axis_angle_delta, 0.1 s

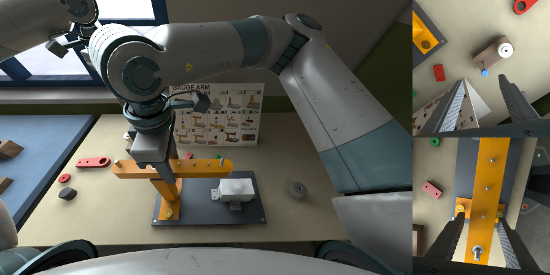R 305 92 238, 0 0 -100, -100 -3 0, 57. L 523 263 273, 0 0 -100, 45 89 0, 60. Base. Head 0 50. Camera 132 2 568, 64 0 -77, 0 -100 0

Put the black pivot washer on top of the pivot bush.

right position: 0.0 -0.1 4.2; rotation: -0.20 0.11 -0.97 0.3
left position: 4.5 1.0 -0.3; rotation: 0.85 -0.18 0.50 0.1
base: 0.0 0.0 0.0
head: -0.1 0.0
